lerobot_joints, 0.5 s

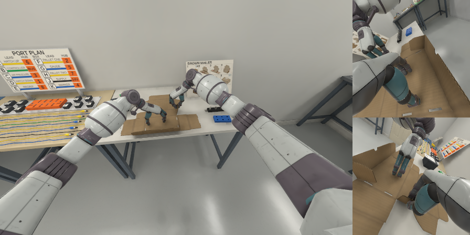R joints 83 21 -56 52 91 -77 -69, 866 -96 908, 0 0 -100, 3 100 0, 0, tips 21 43 152, 28 61 153, 7 63 153. L joints 66 28 -48 82 76 -72 -45, 757 63 873, 1 -1 -100, -20 98 -1, 87, tips 21 -5 154, 30 -112 154, 6 -112 154. Torso joints 509. Base. Head -7 45. Camera 174 -10 1482, 70 -9 -71, -12 -99 0
{"right_j1.pos": 82.5, "right_j2.pos": 21.0, "right_j3.pos": -55.9, "right_j4.pos": 51.7, "right_j5.pos": 90.5, "right_j6.pos": -77.1, "right_j7.pos": -69.1, "right_grip.pos": 0, "right_thumb_x.pos": 21.3, "right_thumb_y.pos": 42.9, "right_thumb_z.pos": 151.5, "right_index_x.pos": 28.3, "right_index_y.pos": 61.1, "right_index_z.pos": 153.1, "right_middle_x.pos": 6.5, "right_middle_y.pos": 62.8, "right_middle_z.pos": 153.0, "left_j1.pos": 66.4, "left_j2.pos": 28.4, "left_j3.pos": -48.0, "left_j4.pos": 81.5, "left_j5.pos": 76.2, "left_j6.pos": -71.8, "left_j7.pos": -44.8, "left_grip.pos": 73, "left_thumb_x.pos": 21.2, "left_thumb_y.pos": -4.9, "left_thumb_z.pos": 153.5, "left_index_x.pos": 29.8, "left_index_y.pos": -111.9, "left_index_z.pos": 154.4, "left_middle_x.pos": 5.6, "left_middle_y.pos": -112.0, "left_middle_z.pos": 154.4, "t1.pos": 508.9, "forward.pos": 0.0, "left.pos": 0.0, "turn_left.pos": 0.0, "pan.pos": -6.9, "tilt.pos": 45.0}

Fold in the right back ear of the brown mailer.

{"right_j1.pos": 77.1, "right_j2.pos": 28.7, "right_j3.pos": -55.2, "right_j4.pos": 70.7, "right_j5.pos": 83.5, "right_j6.pos": -65.9, "right_j7.pos": -65.6, "right_grip.pos": 0, "right_thumb_x.pos": 23.4, "right_thumb_y.pos": 62.2, "right_thumb_z.pos": 145.4, "right_index_x.pos": 28.4, "right_index_y.pos": 47.4, "right_index_z.pos": 148.2, "right_middle_x.pos": 6.4, "right_middle_y.pos": 57.2, "right_middle_z.pos": 151.0, "left_j1.pos": 66.2, "left_j2.pos": 28.3, "left_j3.pos": -48.1, "left_j4.pos": 80.9, "left_j5.pos": 76.4, "left_j6.pos": -71.7, "left_j7.pos": -45.4, "left_grip.pos": 70, "left_thumb_x.pos": 21.6, "left_thumb_y.pos": -8.1, "left_thumb_z.pos": 153.2, "left_index_x.pos": 29.7, "left_index_y.pos": -111.5, "left_index_z.pos": 154.4, "left_middle_x.pos": 6.0, "left_middle_y.pos": -112.3, "left_middle_z.pos": 155.2, "t1.pos": 508.0, "forward.pos": 0.1, "left.pos": 0.0, "turn_left.pos": 0.0, "pan.pos": -6.9, "tilt.pos": 45.0}
